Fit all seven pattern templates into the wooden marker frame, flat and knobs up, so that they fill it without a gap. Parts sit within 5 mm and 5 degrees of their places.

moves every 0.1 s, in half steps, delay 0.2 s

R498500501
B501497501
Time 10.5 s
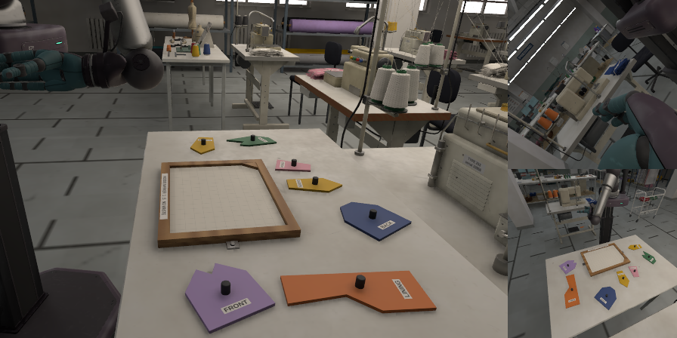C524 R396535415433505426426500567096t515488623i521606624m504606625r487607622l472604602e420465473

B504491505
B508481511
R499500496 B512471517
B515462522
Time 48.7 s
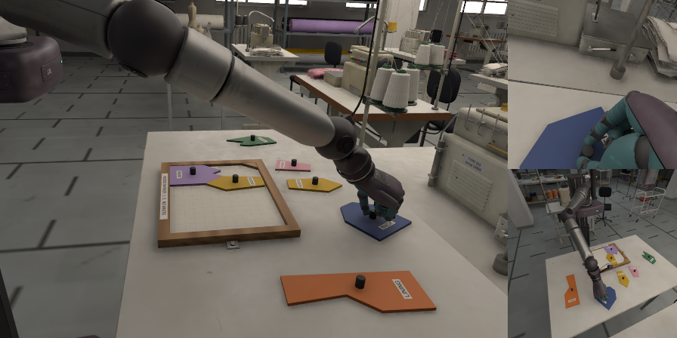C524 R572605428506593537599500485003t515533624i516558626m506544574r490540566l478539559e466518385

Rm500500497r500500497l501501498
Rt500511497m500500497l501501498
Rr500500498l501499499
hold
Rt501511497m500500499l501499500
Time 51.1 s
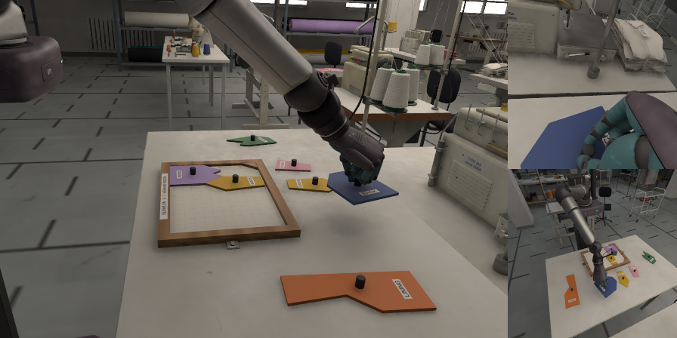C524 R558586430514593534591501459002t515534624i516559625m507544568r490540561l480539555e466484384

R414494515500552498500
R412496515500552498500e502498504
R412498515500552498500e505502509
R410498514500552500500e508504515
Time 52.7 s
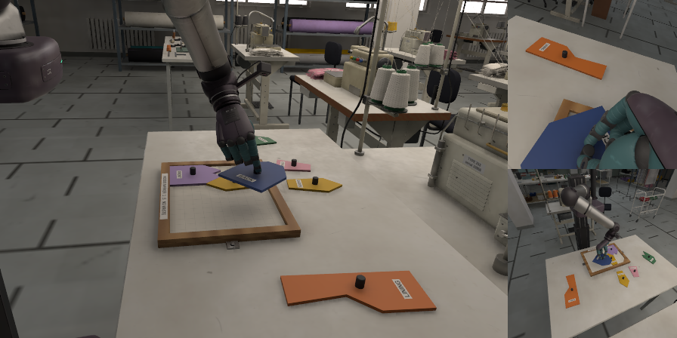C524 R504585438538593501501500400002t515534624i516559625m507544568r490540561l480539555e471489394

R414498515500552500500e513502546
R414500515500552502500e511492545
R414502515500552502500e511482551
R416512513500550502500e509494545
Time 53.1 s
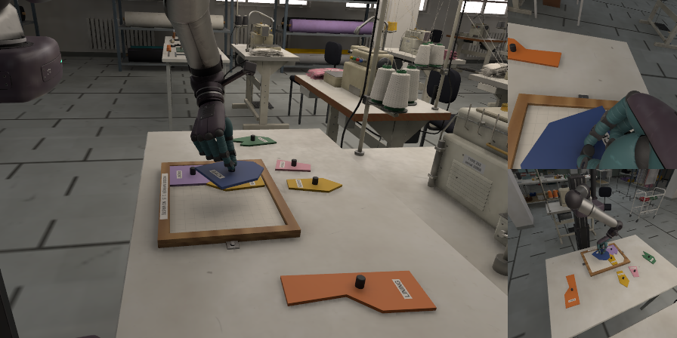C524 R491585440536593490473500404002t515534624i516559625m507544568r490540561l480539555e473490400

R420522512500548500500
R433540509500540500500
R451556507500530502500
R470560503500520502500
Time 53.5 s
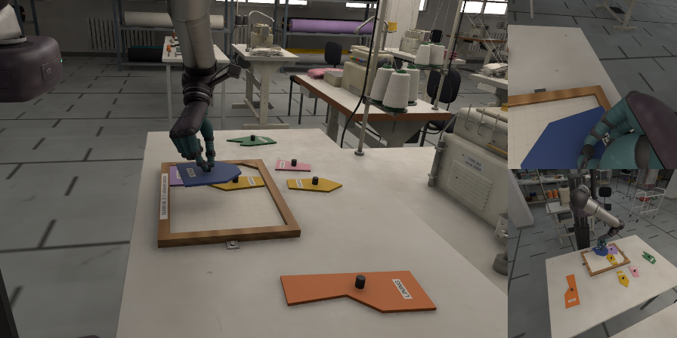C524 R478588442533593481449500414002t515534624i516559625m507544568r490540561l480539555e474491406

R484554502
R492538499
R496522500
hold
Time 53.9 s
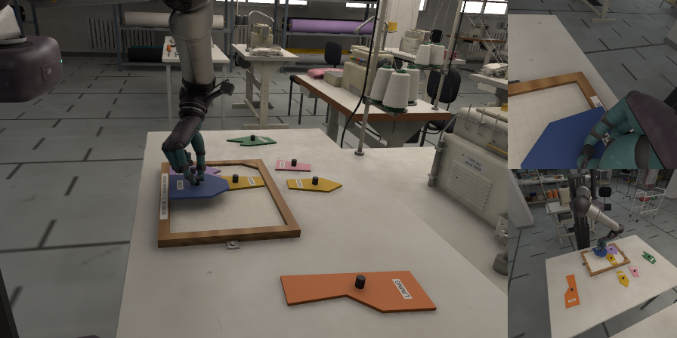C524 R474597442530593478442500419002t515534624i516559625m507544568r490540561l480539555e475498409

hold
hold
hold
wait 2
R498498498
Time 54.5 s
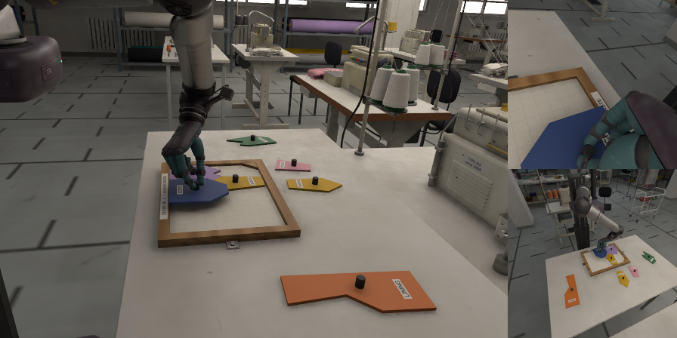C524 R474599442530593478442500419002t515534624i516559625m507544568r490540561l480539555e475499409

R498498496
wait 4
R500502500500500498500
R500506500500498498500
R500510500
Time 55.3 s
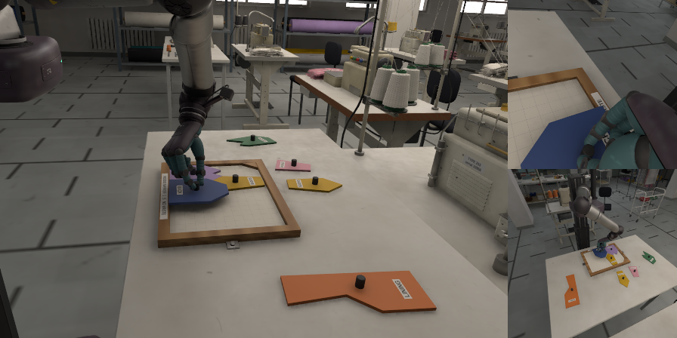C524 R474599442530593478442500419002t515534624i516559625m507544568r490540561l480539555e475499409

R500512500500498498500
R500514500
R498512498
R498510500
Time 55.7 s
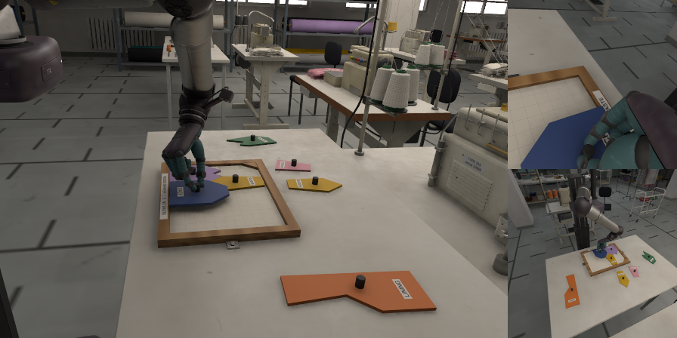C524 R475601442531593478442500418002t515534624i516559625m507544568r490540561l480539555e475500410

R496508500
R496506502
R494506503
R493504505
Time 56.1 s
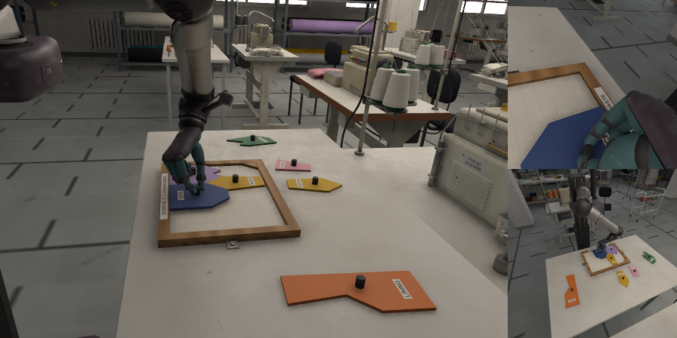C524 R475602442531592478443500418002t515534624i516559625m507544568r490540561l480539555e475501410

hold
R496502502
hold
hold
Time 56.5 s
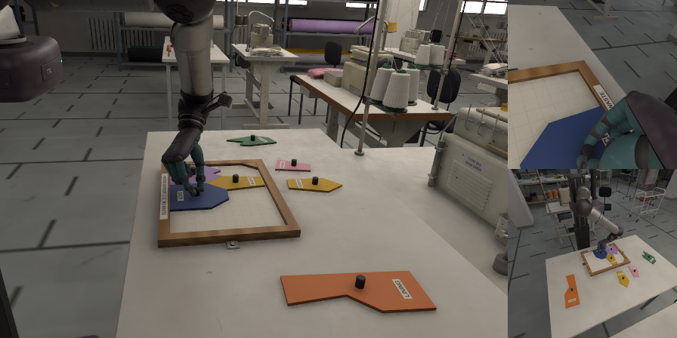C524 R474603443532592478443500418003t516533624i516559625m507544568r490540561l479538555e476502411

Rt500506498i501494498l500499500
Rt500501500i500499500l500499500
Rt500498500i500502500l500501500
Rt500496500i500504500l500501500
Rt499494500i499506500m500500501r500500501l500501501
Ri499506500m500499503r500500502l500500502
Rt499497500i499504500m500499505r500501503
Rr500501503l500500502
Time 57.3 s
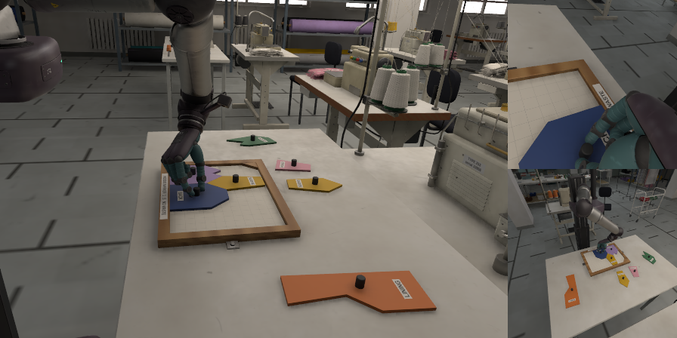C524 R474603443531592479443500418011t516528624i516565625m507544569r490540562l479539556e476502411

Rr500500502l500500502
Rm500501502r500500502
Rr500500502l500500502
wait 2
R498482500t500496500i500504500
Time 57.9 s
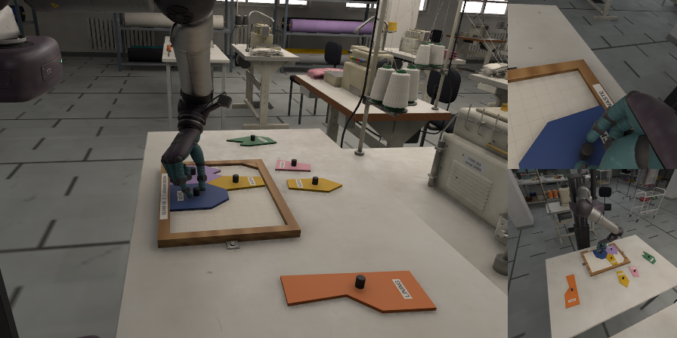C524 R474603443531592478443500418013t515527624i515567625m507544574r490540566l478539559e476502411

R500462502
R503438510500494500500e498466496
R507424527500488500500e499454506
R516426556500476500500e501460530
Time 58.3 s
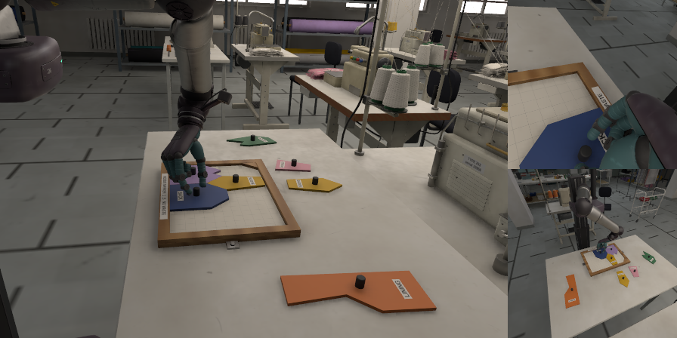C524 R474599444532592479443501418019t515523624i515570625m507544574r490541566l478539559e475499410

R525436585500466500500
R533458606500458500500
R536474617500452500500
R537488619500450500500
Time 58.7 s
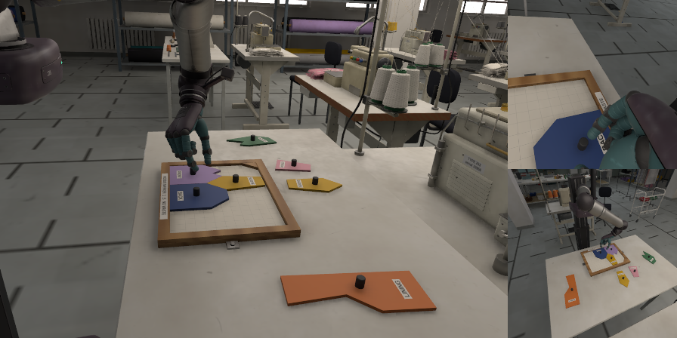C524 R478588455534593484457500410019t515523624i515571625m507544574r490541566l478539559e476493418

R535494618500450500500
R535498618500450500500
R537498619500450500500
R537498619500450500500e487512581
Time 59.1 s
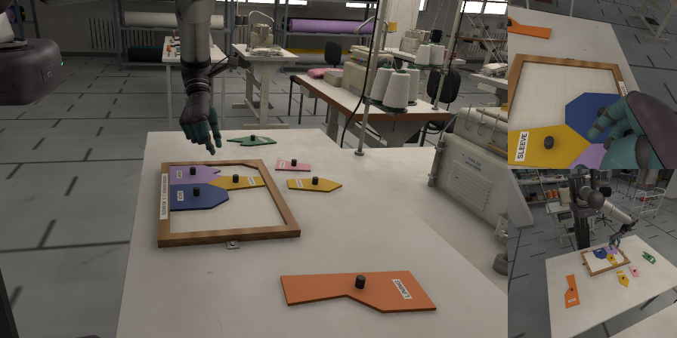C524 R484587474537593493482500402019t515523624i515571625m507544574r490541566l478539559e475493433

R537498619502450500500e483508579
R537498619502452500500e482510574
R537500619502450500500
R537498619500450500500
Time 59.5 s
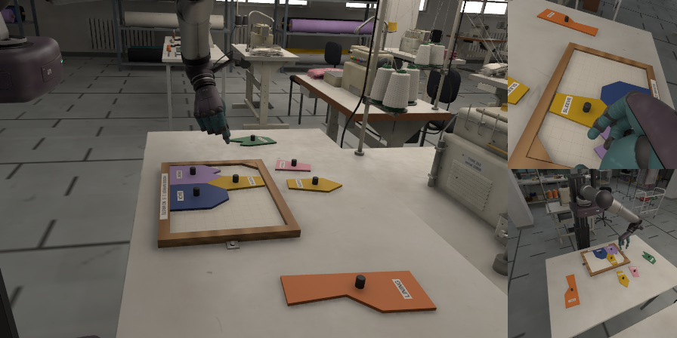C524 R490587494537593504509500400019t515523624i515571625m507544574r490541566l478539559e473494446

R537498619500450500500
R539498619500450500500
R539498619502450500500
R539500619502450500500
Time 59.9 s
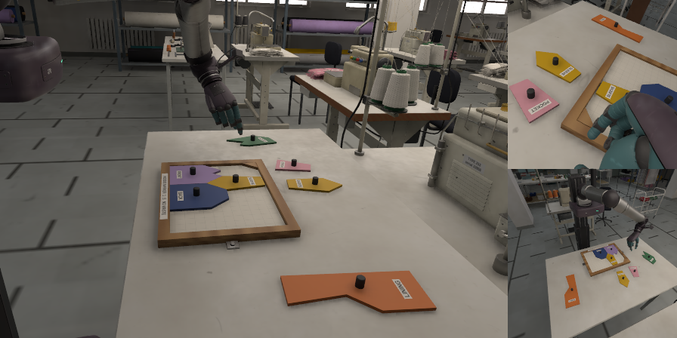C524 R497587514534593513536500407019t515523624i515571625m507544574r490541566l478539559e469495457

R540504617502450498500
R538518611500454498500
R533532600500458498500
R526548579500466500500
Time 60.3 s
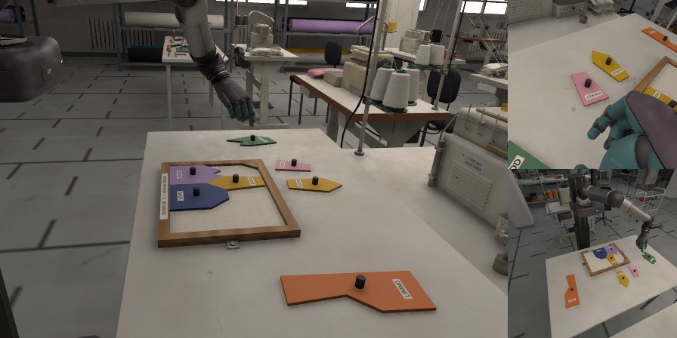C524 R503588533529593521559500419019t515523624i515571625m507544574r490541566l478539559e464498466

R518556554502476500500
R511554529502486500500
R505544511
R502528502
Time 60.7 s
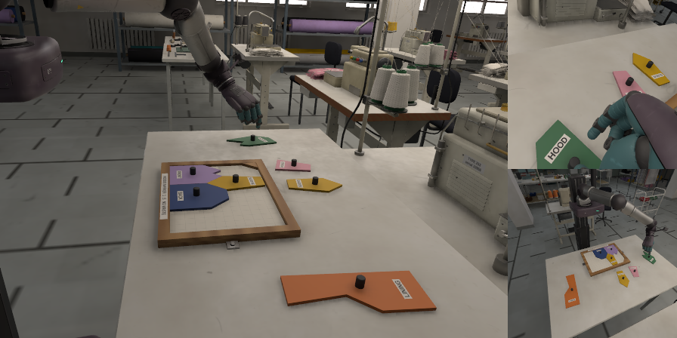C524 R506596544525593525571500430019t515523624i515571625m507544574r490541566l478539559e460505473

hold
hold
R498500498
hold
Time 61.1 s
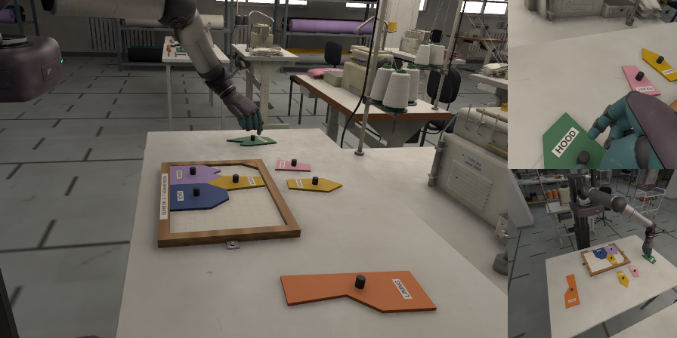C524 R507600545525593526572500430019t515523624i515571625m507544574r490541566l478539559e459508474

hold
R498504498t500506500i500495500
R498510496
R498518496i500495500
R498524496t500504500i500495500
R498524498t500504500i500495500
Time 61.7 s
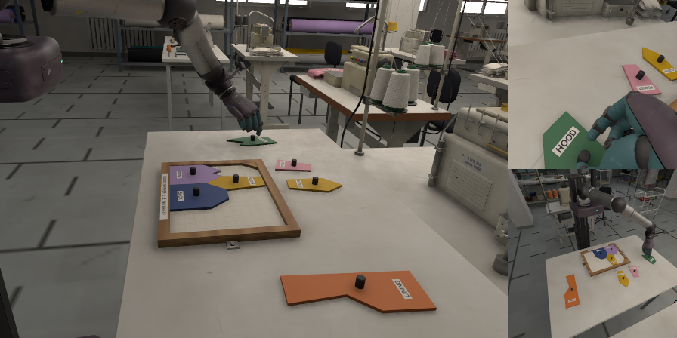C524 R507601545525593526572500430012t515528624i515567626m507544574r490541566l478539559e459509474

R498520498i500495500
Rt500504500i501494500
Rt500504500i501494500
Rt499500500i500499500
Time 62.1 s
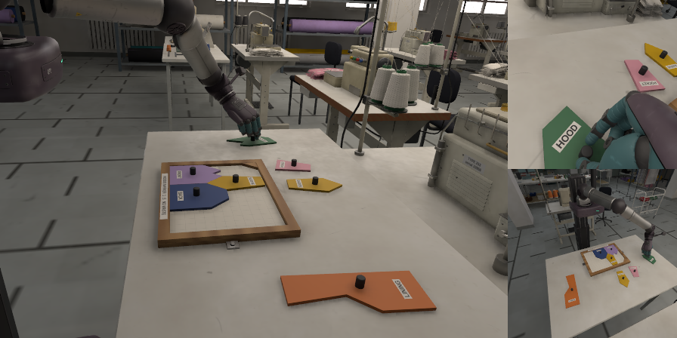C524 R507605545525593526572500430006t515532624i515561626m507544574r490541566l478539559e458512475

Rt500504498i500495498r500500499
Rt500509497i501491496m500500497r500500497l501501498
Rt501512496i502489496
Rm500500497r500500497l501501497
Rm500500497r500500497
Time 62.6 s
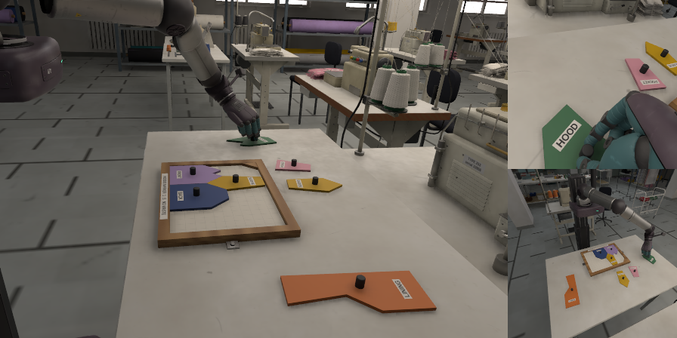C524 R507606545525593526572500430003t515533624i516558625m507544573r490541564l479539558e458512475

Rm500500497l500500498
Rm500500497r500500497l500500498
hold
R498496496m500500497r500500497l500501498
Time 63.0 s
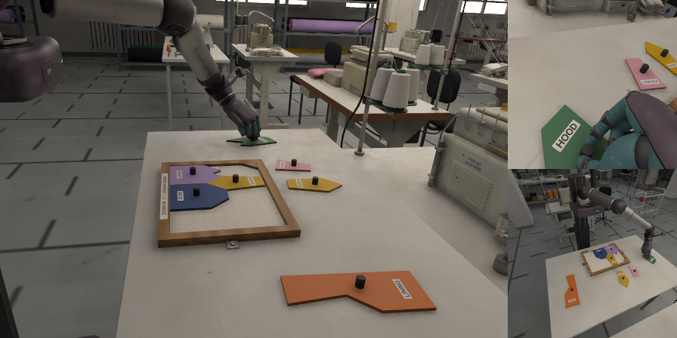C524 R507606545525593526572500430003t515533624i516558625m507544569r490541561l479540556e458512475

hold
Rm500500497r499501497l500501498
hold
Rt502511497m500500497l500501498
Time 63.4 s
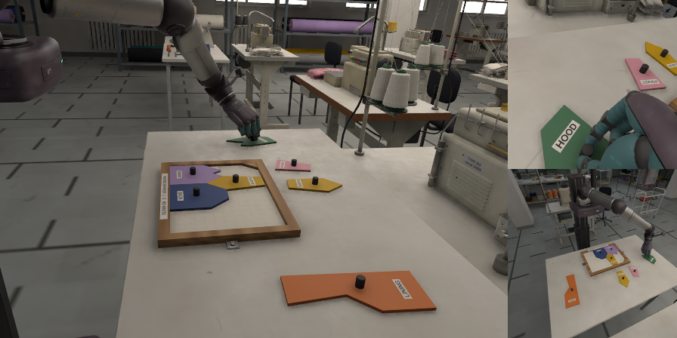C524 R507606545525593526572500430003t515533624i516558625m507544565r490541557l478541553e458512475

hold
Rm500501498r500502499
Rl501499501
hold
hold
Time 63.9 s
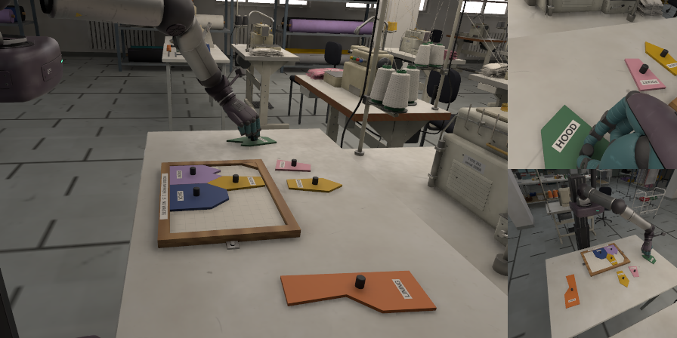C524 R507605545525593526572500430003t515533624i516558625m507545562r490543556l479541552e458512475

Rl501499501
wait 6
R500480498
R498460496
R497434488
R493418475500504500500
